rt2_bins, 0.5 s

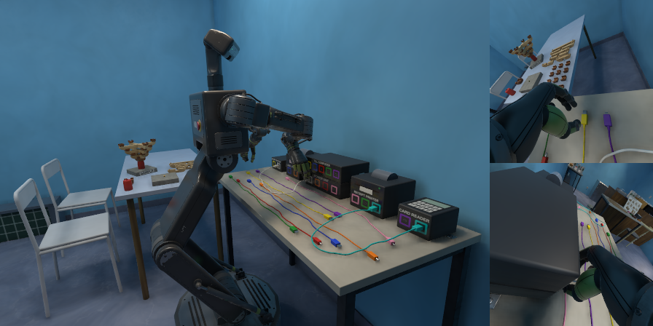R 452 2 58, 14 -11 -98, -27 -96 7, 24, tips 15 27 124, 24 66 125, 6 67 125, -10 41 65, -21 39 58. L 302 367 90, 7 12 -99, 47 -88 -7, 26, tips 15 -26 124, 23 -67 126, 6 -67 125, -10 -40 66, -21 -40 59. Base. Camera -278 -1049 444, 35 91 -24, 93 -37 -5

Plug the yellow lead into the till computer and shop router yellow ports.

0 85 98 151 131 127 80 186 127 128 128 127 128 128 128 128 128 128 128 128 128 128 129 127 124 124 127 124 183 186 128 128 128 128 128 128 128 128 128 128 128 128 128 128 128 128 128 128
